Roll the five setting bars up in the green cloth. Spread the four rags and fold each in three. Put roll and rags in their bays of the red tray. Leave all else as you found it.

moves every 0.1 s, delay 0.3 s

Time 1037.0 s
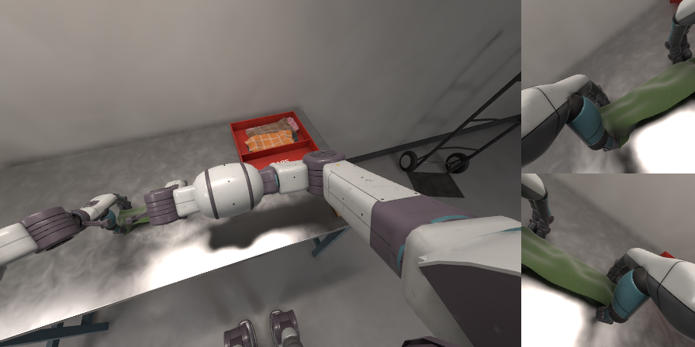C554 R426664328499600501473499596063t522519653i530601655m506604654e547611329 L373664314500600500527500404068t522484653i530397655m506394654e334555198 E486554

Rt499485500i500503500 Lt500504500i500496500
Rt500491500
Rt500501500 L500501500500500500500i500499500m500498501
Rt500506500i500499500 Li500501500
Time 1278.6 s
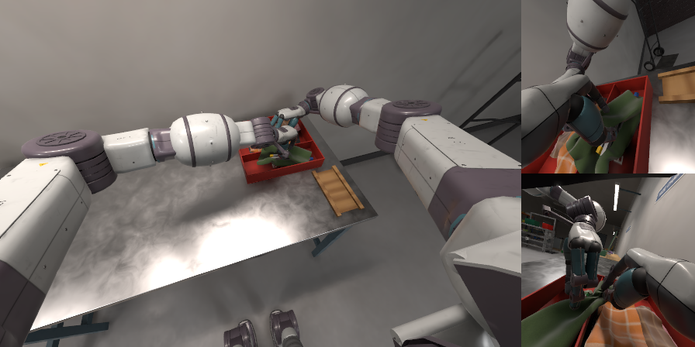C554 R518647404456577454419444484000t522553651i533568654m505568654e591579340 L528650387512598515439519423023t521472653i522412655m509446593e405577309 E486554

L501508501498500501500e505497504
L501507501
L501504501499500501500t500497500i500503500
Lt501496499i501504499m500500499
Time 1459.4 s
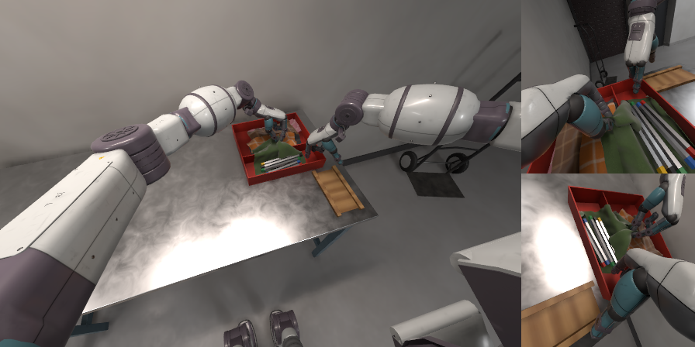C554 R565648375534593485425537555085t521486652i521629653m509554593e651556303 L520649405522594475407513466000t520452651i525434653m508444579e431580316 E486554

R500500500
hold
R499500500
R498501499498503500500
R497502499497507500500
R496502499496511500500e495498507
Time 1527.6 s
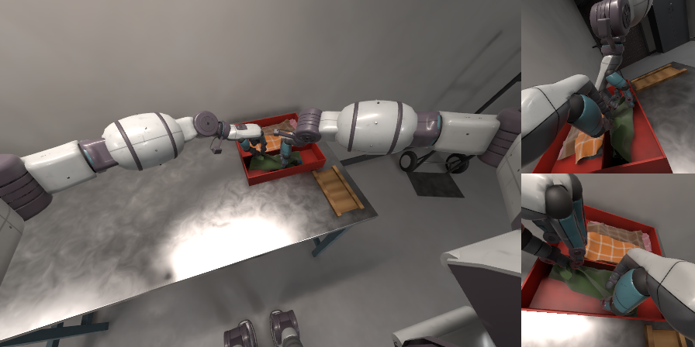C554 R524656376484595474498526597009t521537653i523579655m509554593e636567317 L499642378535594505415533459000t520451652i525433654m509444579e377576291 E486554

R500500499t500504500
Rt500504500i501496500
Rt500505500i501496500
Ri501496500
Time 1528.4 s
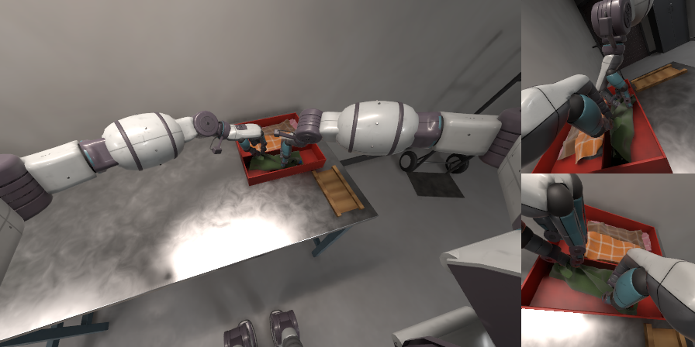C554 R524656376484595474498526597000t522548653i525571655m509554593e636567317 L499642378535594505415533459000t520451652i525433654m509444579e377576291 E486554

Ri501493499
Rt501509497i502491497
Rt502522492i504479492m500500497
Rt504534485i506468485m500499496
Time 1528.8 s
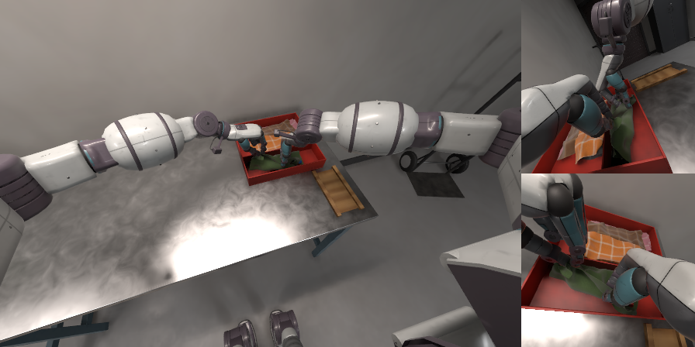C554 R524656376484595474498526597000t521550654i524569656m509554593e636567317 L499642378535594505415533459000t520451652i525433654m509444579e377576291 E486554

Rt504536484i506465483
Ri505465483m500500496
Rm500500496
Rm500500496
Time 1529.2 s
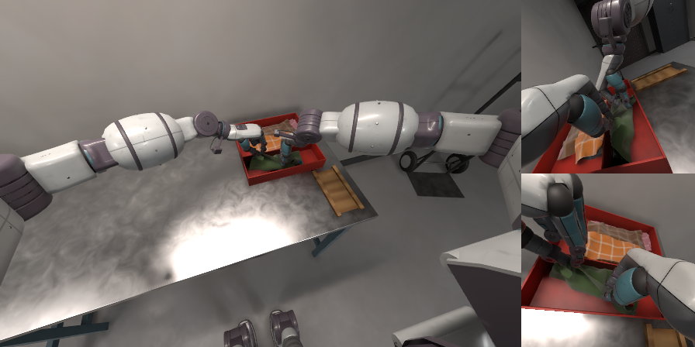C554 R524656376484595474498526597000t522551654i526568656m509554591e636567317 L499642378535594505415533459000t520451652i525433654m509444579e377576291 E486554

Rm500500496
Rm500500496
Rm500500496
Rm500500497
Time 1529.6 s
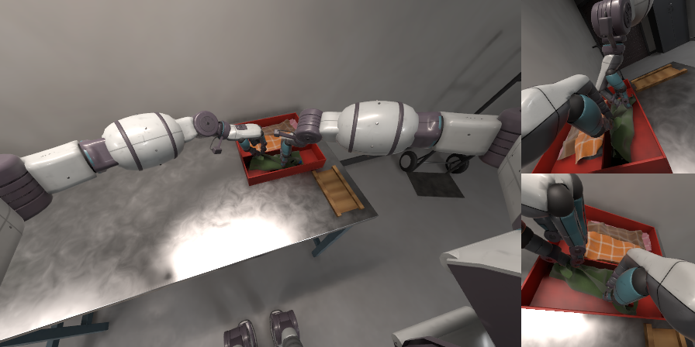C554 R524656376484595474498526597000t521552654i525568656m509554585e636567317 L499642378535594505415533459000t520451652i525433654m509444579e377576291 E486554

Rm500501497
hold
Rm500502499
hold
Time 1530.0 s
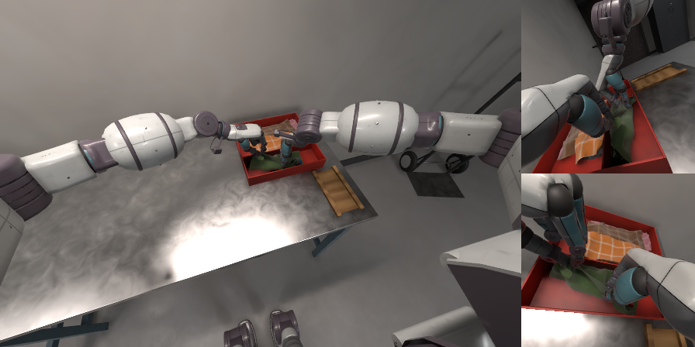C554 R524656376484595474498526597000t521552654i525568656m509554581e636567317 L499642378535594505415533459000t520451652i525433654m509444579e377576291 E486554

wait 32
R500499500500499500500
R501498499
R501496499501498501500
R501495499501498501500
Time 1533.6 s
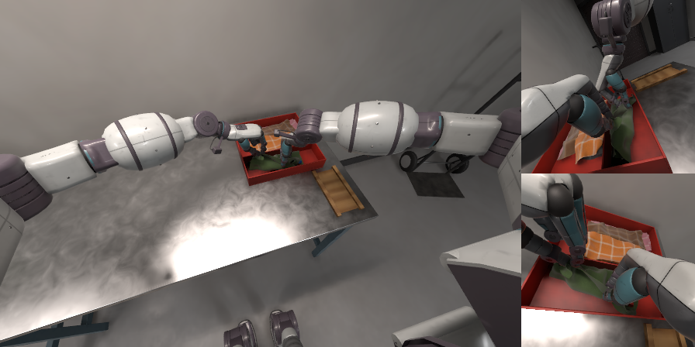C554 R524656376484595474498526597000t521552654i525568656m509556579e636567317 L499642378535594505415533459000t520451652i525433654m509444579e377576291 E486554

R501495499501497501500
R501494500501497501500
R501494500501497501500
R501493499501497501500
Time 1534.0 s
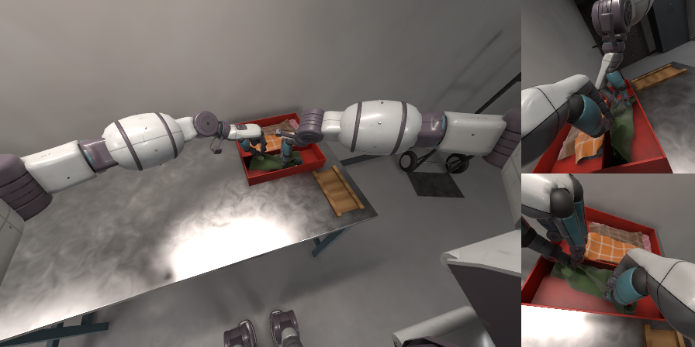C554 R525654375484595475495525597000t521552654i525568656m509556579e637566316 L499642378535594505415534459000t520451652i525433654m509444579e377576291 E486554

R502493499501497501500
R502493499501497501500
R502493499501497502500
R501494499500497502500
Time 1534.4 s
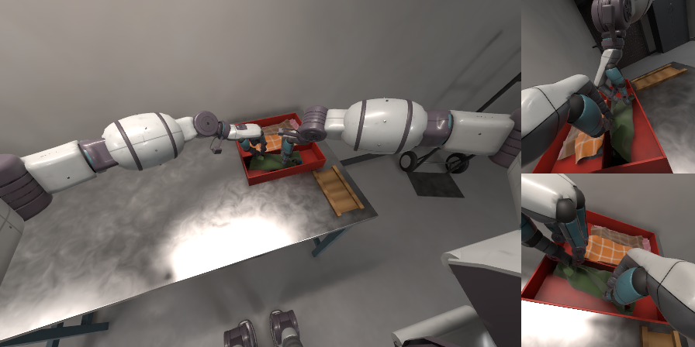C554 R525652375484596475491524597000t521552654i525568656m509556579e639565315 L499642378535594505415534459000t520451652i525433654m509444579e377576291 E486554

R501494499500497501500
R501494499501497501500
R501494500501497501500
R502495500
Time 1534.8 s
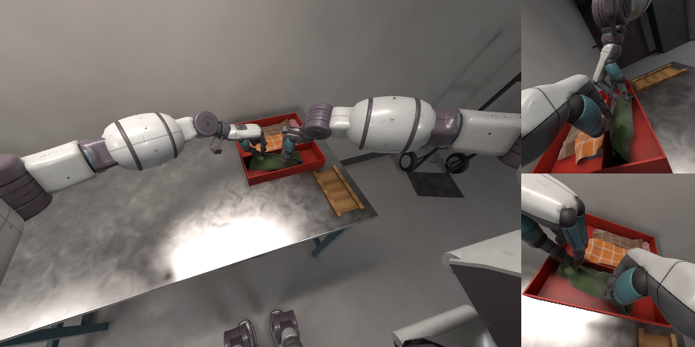C554 R526649375483596476487522597000t521552654i525568656m509556579e641563313 L499642378535594505415534459000t520451652i525433654m509444579e377576291 E486554

R501497500500499501500
R500498499500499501500
R500499500
R500499500
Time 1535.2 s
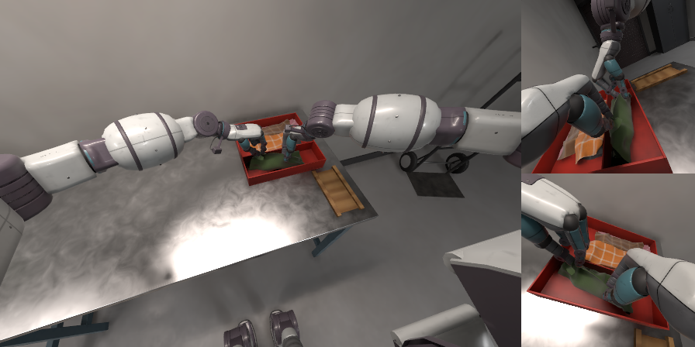C554 R526647375483596476482521596000t521552654i525568656m509556579e642562312 L499642378535594505415534459000t520451652i525433654m509444579e377576291 E486554

hold
hold
hold
hold
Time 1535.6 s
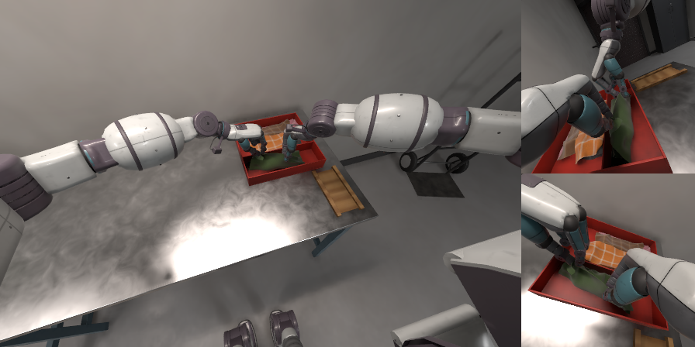C554 R526646375483596476481521596000t521552654i525568656m509556579e643562311 L499642378535594505415534459000t520451652i525433654m509444579e377576291 E486554

hold
hold
hold
hold
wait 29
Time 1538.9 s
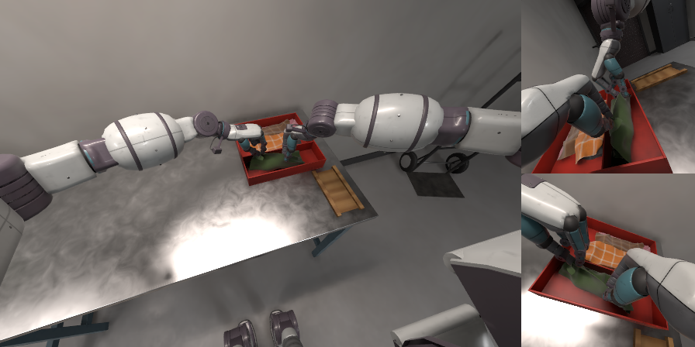C554 R526646375483596476481521596000t521552654i525568656m509556579e643562311 L499642378535594505415534459000t520451652i525433654m509444579e377576291 E486554

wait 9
R500499500501499500500
R500498500
R499497500501498500500
R499497501501498500500
R499497501501497500500
R499496500502497500500
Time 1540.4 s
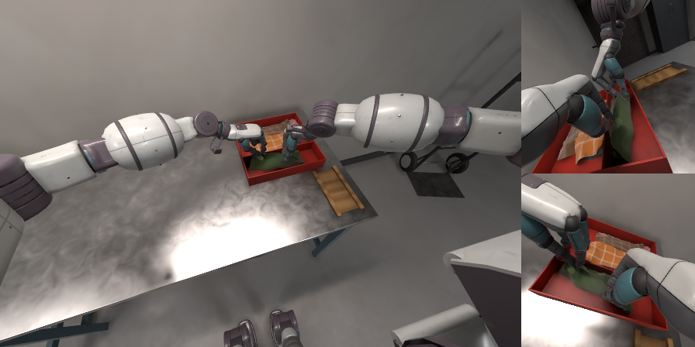C554 R526646374483596477480520596000t521552654i525568656m509556579e643562311 L499642378535594505415534459000t520451652i525433654m509444579e377576291 E486554

R499495500502497501500
R499495500
R499496501501498501500
R499496501502497500500
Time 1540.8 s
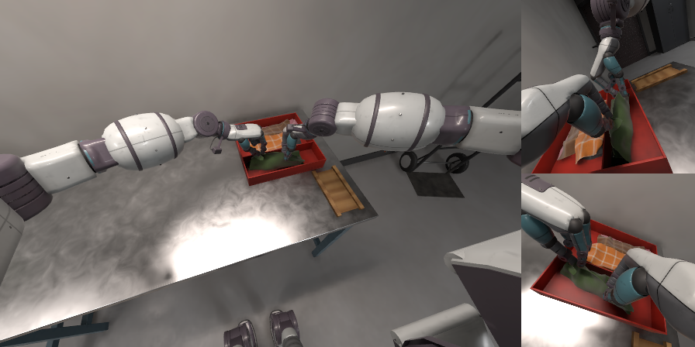C554 R526644375484596478477518596000t521552654i525568656m509556579e643562311 L499642378535594505415534459000t520451652i525433654m509444579e377576291 E486554

R499496500502497500500
R499496500501497501500
R499496500501498501500
R499497500501498500500
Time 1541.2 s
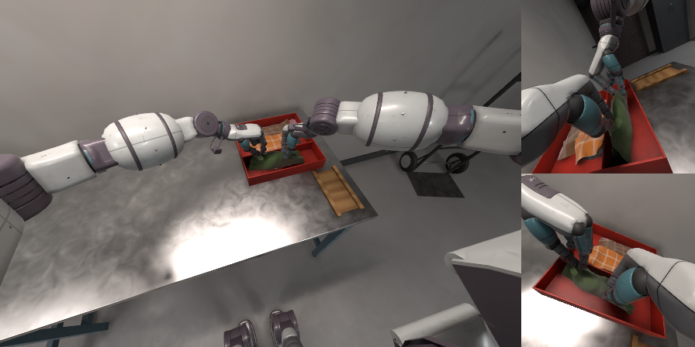C554 R526643375484597479473516595000t521552654i525567656m509556579e644561311 L499642378535594505415534459000t520451652i525433654m509444579e377576291 E486554

R499498500
R499498500500499500500t505534484
hold
hold
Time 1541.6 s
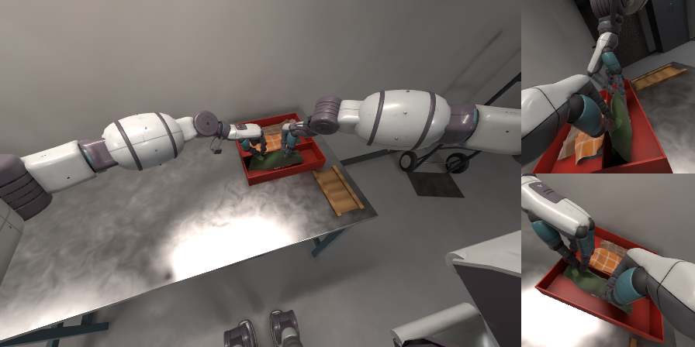C554 R525641375484597480470514594000t521552654i525567656m509556579e644561310 L499642378535594505415534459000t520451652i525433654m509444579e377576291 E486554

hold
hold
hold
hold
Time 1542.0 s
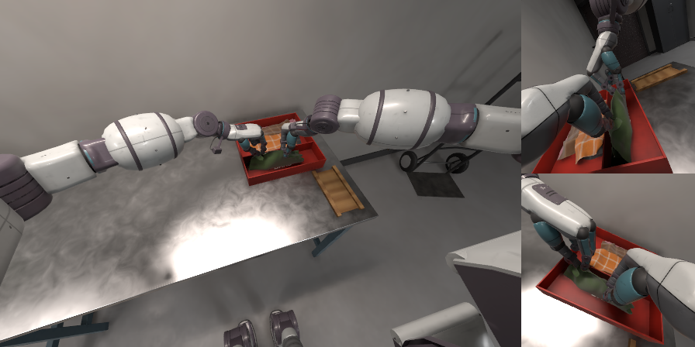C554 R525641375484597480469514594000t521552654i525567656m509556579e644560310 L499642378535594505415534459000t520451652i525433654m509444579e377576291 E486554

hold
hold
hold
hold
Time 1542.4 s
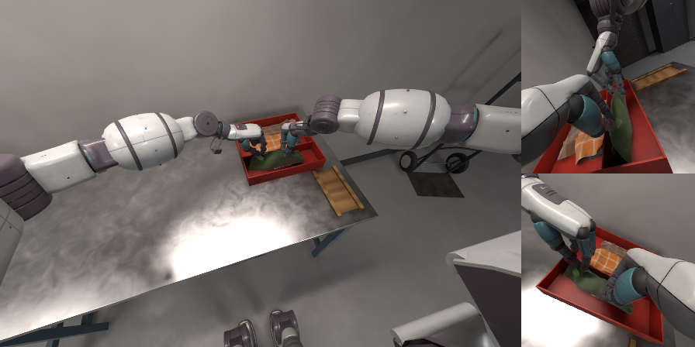C554 R525641375484597480469514594000t521552654i525567656m509556579e644560310 L499642378535594505415534459000t520451652i525433654m509444579e377576291 E486554

hold
hold
hold
hold
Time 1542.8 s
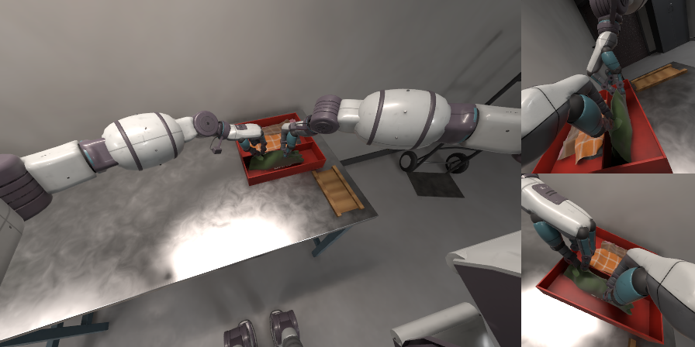C554 R525641375484597480469514594000t521552654i525567656m509556579e644560310 L499642378535594505415534459000t520451652i525433654m509444579e377576291 E486554

hold
hold
hold
hold
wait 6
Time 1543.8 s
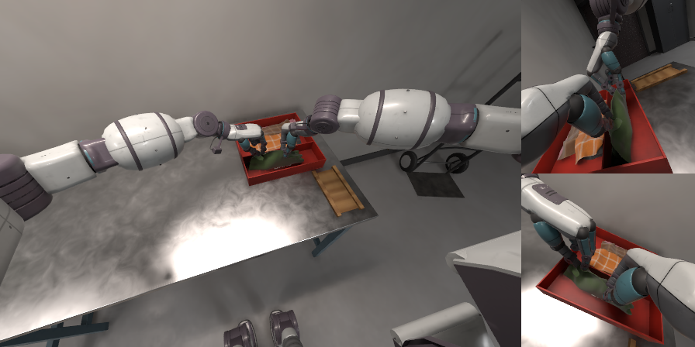C554 R525641375484597480469514594000t521552654i525567656m509556579e644560310 L499642378535594505415534459000t520451652i525433654m509444579e377576291 E486554

hold
hold
hold
hold
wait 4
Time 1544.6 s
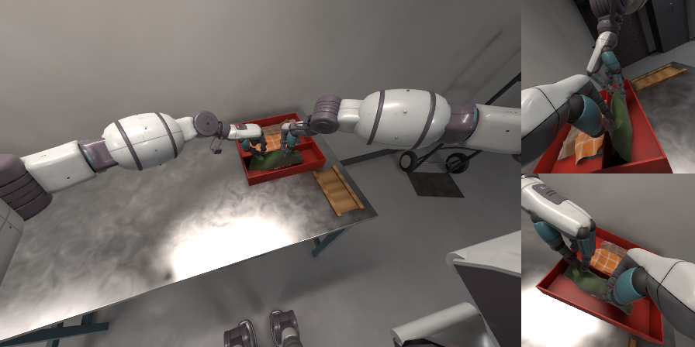C554 R525641375484597480469514594000t521552654i525567656m509556579e644560310 L499642378535594505415534459000t520451652i525433654m509444579e377576291 E486554

hold
hold
hold
hold
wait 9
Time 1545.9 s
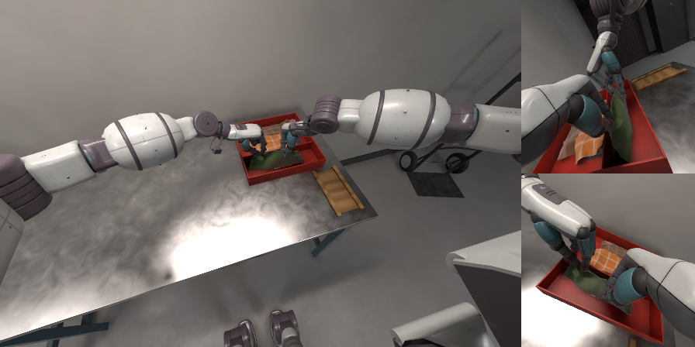C554 R525641375484597480469514594000t521552654i525567656m509556579e644560310 L499642378535594505415534459000t520451652i525433654m509444579e377576291 E486554

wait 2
R500501501501500501500
R500502503502499501500 L499501501501501501500
R500503504502499501500e500498501 L499502502502501502500
R499503505503499501500 L499502503502501502500
R500503506503499501500 L499503503502501502500
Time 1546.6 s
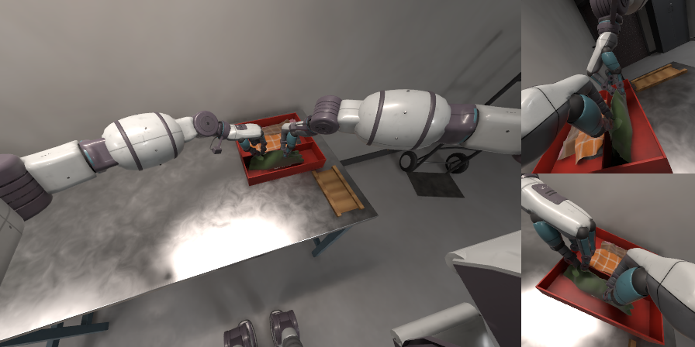C554 R525641376484597481469513594000t521552654i525567656m509556579e644561310 L499642378534594505415533459000t520451652i525433654m509444579e377576291 E486554

R500504506503499501500 L499503503503501502500
R500504506503499501500 L500503502503501502500
R499505505503499501500 L500503502503501502500
R499505505503500501500 L499503503503501503500
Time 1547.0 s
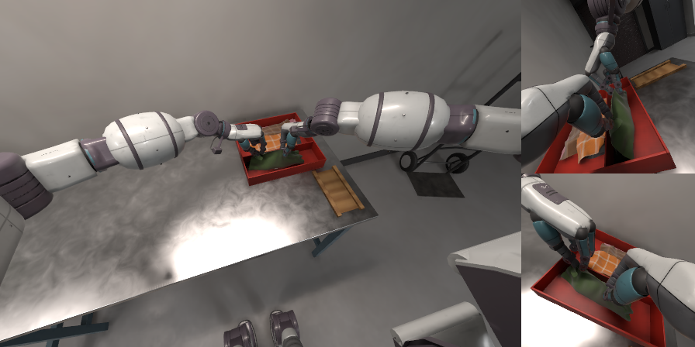C554 R525642377483597484467510594000t520552654i525567656m509556579e644560310 L498643379532594507414532461000t520451652i525433654m509444579e378576291 E486554

R500505505503500501500 L499504502502501503500
R500505505504499501500 L500504501502501502500
R500505504503499501500 L500505501502501502500
R500506503503499501500 L499505501502501502500
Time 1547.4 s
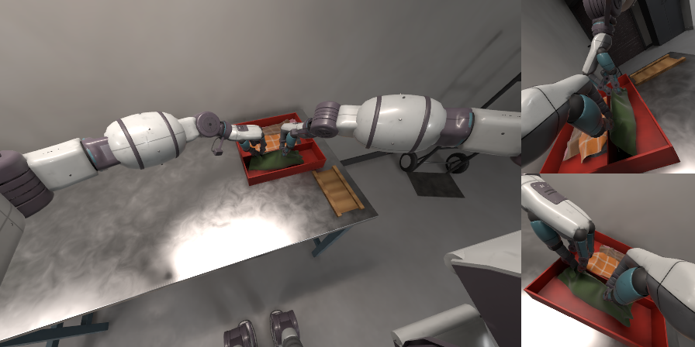C554 R524644380482598488466505594000t520552654i525567656m509556579e644562310 L498644380528595511412531464000t521451652i525433654m509444579e378575292 E486554

R500505503503499501500 L499505501502501502500e502498502
R500506503503499501500 L500506501502501502500e502498502
R500506504503500502500 L500506501502501502500e502499502
R500507504503500502500 L499507501502501502500e502501501
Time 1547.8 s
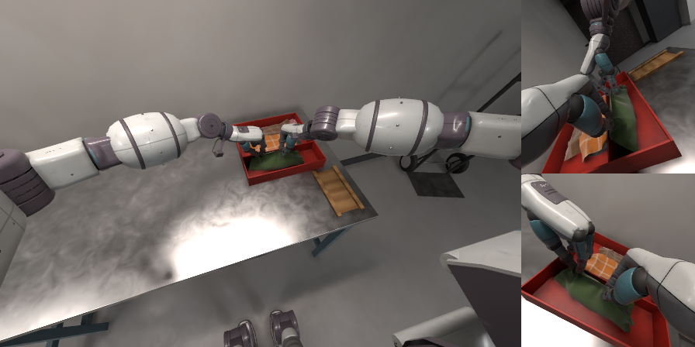C554 R524647382481598492464500593000t520552654i525567656m509556579e644563310 L497646381526596513411529466000t521451652i525433654m509444579e379575293 E486554

R501507504503499501500 L499507501502501502500e502501501
R500505503503499501500 L500506501502501502500e502500501
R500506502502499501500 L500507500502501502500e502501501
R500506502502499501500 L499506501502501501500e501500501
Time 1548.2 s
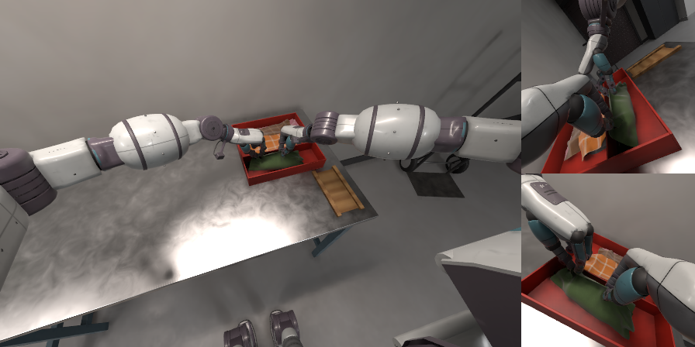C554 R524650384479598496464496593000t520552654i525567656m509556579e644565309 L497649381523596516409527468000t521451652i525433654m509444579e380575294 E486554

R500505503503500501500 L499505501502501501500e501500501
R501505503502500501500 L499505501502501501500
R501503502502500501500 L500504501501501502500
R500503502 L500504501
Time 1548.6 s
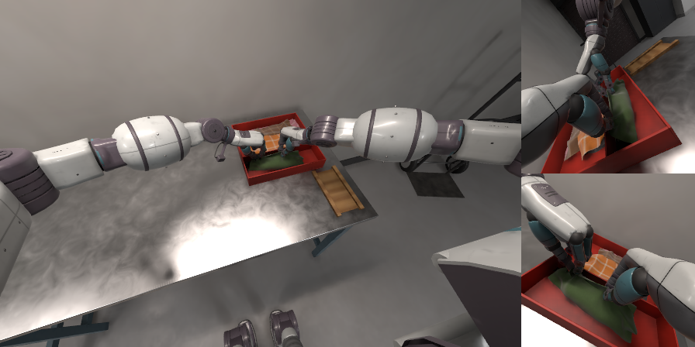C554 R524652385478598499462492592000t520552654i525567655m509556579e644566309 L497652382522596518408526470000t521451652i525433654m509444579e380575294 E486554

R500502501501500501500 L499503500501500501500
R500501501
hold
hold
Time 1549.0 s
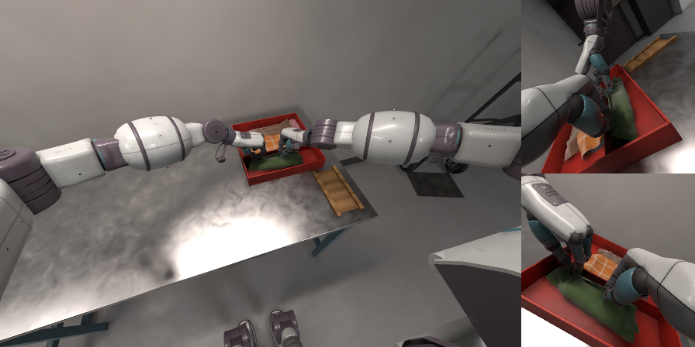C554 R524653386477597501462490592000t520552654i525567655m509556579e644567309 L497653382520596519407525472000t521451652i525433654m509444579e381575295 E486554

hold
hold
hold
hold
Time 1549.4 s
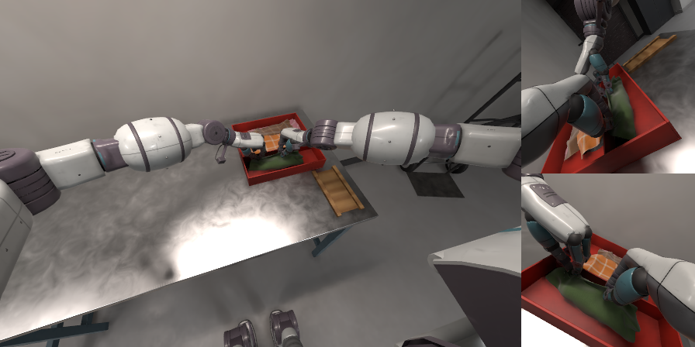C554 R524654386477597502462489592000t520553653i525567656m509556579e644568308 L497654382520596520407525472000t521451652i525433654m509444579e381576294 E486554

hold
hold
hold
hold
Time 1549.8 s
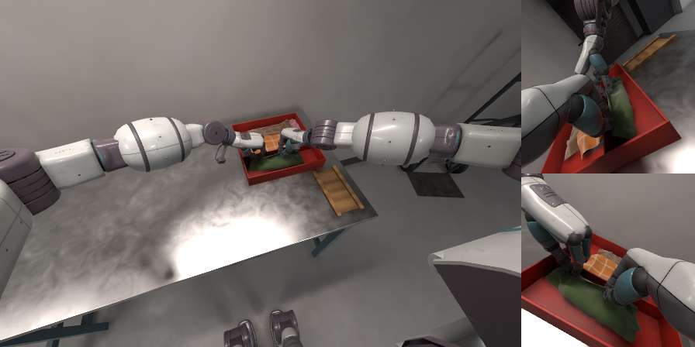C554 R524654386477597501462490592000t520553653i525567656m509556579e644568308 L497654382520596520407525472000t521451652i525433654m509444579e381576294 E486554

hold
hold
L500500500
hold
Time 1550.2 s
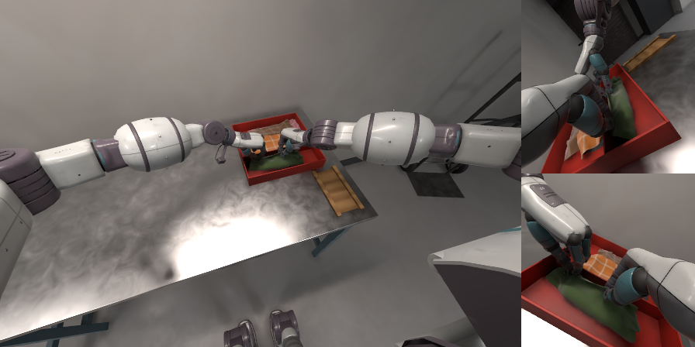C554 R524654386477597501462490592000t520553653i525567656m509556579e644568308 L497654382520596520407525472000t521451652i525433654m509444579e381576294 E486554

hold
hold
hold
hold
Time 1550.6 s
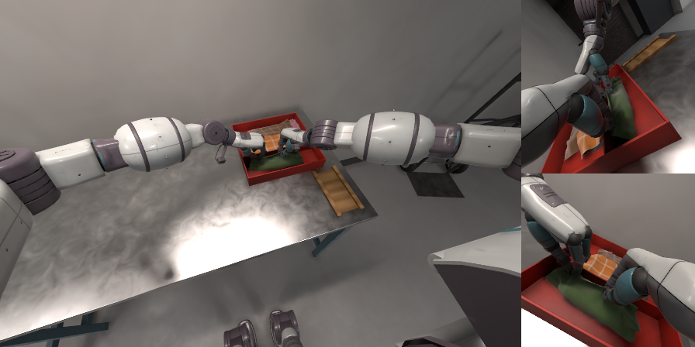C554 R524654386477597501462490592000t520553653i525567656m509556579e644568308 L497654382520596520407525472000t521451652i525433654m509444579e381575294 E486554

hold
hold
hold
hold
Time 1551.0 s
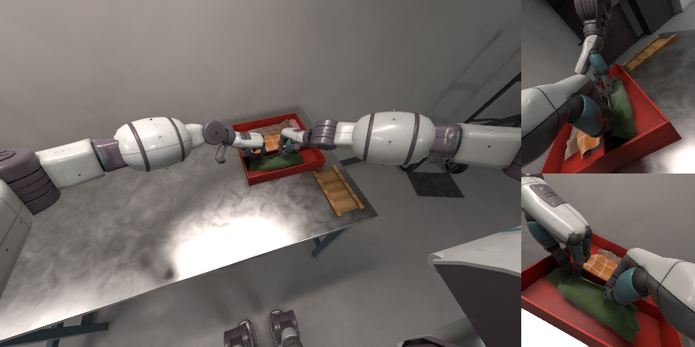C554 R524654386477597501462490592000t520553653i525567656m509556579e644568308 L497654382520596520407525472000t521451652i525433654m509444579e381575294 E486554

hold
hold
hold
hold
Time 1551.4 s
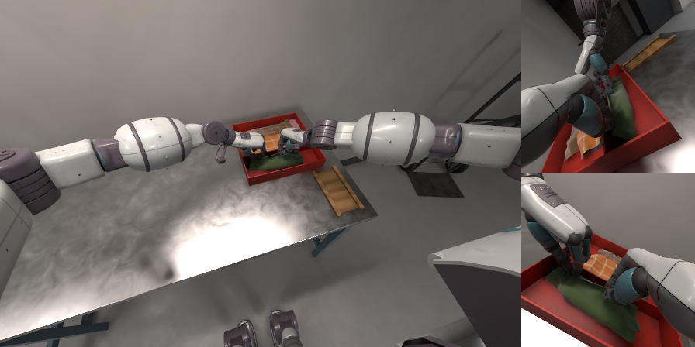C554 R524654386477597501462490592000t520553653i525567656m509556579e644568308 L497654382520596520407525472000t521451652i525433654m509444579e381575294 E486554

hold
hold
hold
hold
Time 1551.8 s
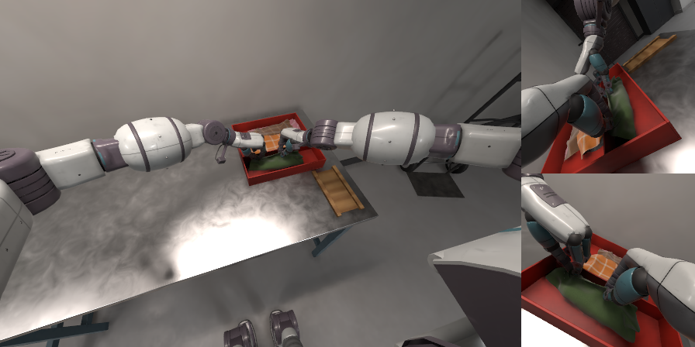C554 R524654386477597501462490592000t520553653i525567656m509556579e644568308 L497654382520596520407525472000t521451652i525433654m509444579e381575294 E486554

hold
hold
hold
hold
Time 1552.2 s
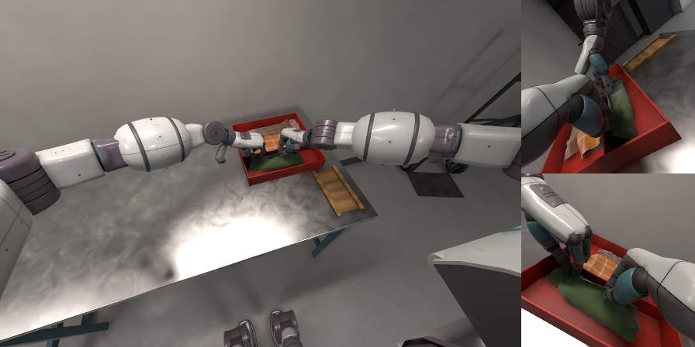C554 R524654386477597501462490592000t520553653i525567656m509556579e644568308 L497654382520596520407525472000t521451652i525433654m509444579e381575294 E486554

hold
hold
hold
hold
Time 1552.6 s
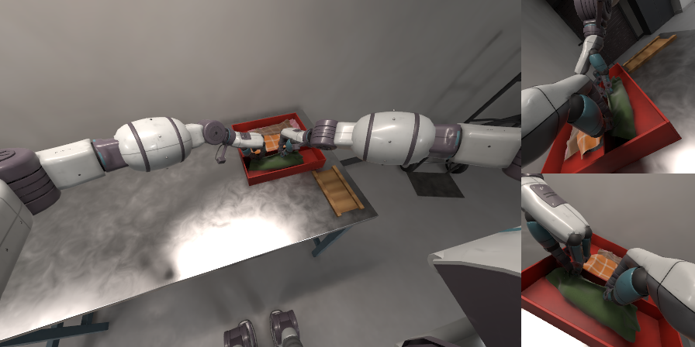C554 R524654386477597501462490592000t520553653i525567656m509556579e644568308 L497654382520596520407525472000t521451652i525433654m509444579e381575294 E486554

hold
hold
hold
hold
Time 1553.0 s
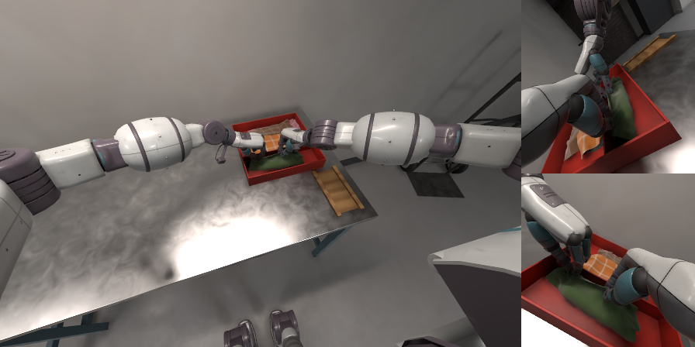C554 R524654386477597501462490592000t520553653i525567656m509556579e644568308 L497654382520596520407525472000t521451652i525433654m509444579e381575294 E486554

hold
hold
hold
hold
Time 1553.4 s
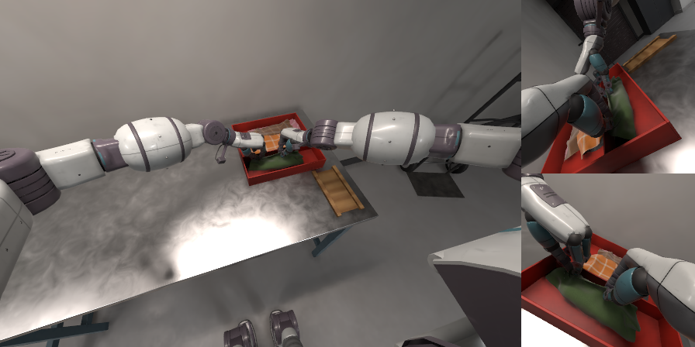C554 R524654386477597501462490592000t520553653i525567656m509556579e644568308 L497654382520596520407525472000t521451652i525433654m509444579e381575294 E486554

hold
Rt505531486i506469485 Lt504473489i505526488m500500501
R501499500t503515493i502485493m500499505 Lt503487494i503513494m500501505
R501498500t502494499i500504499m499501508 Lt501504500i499496500m500504508
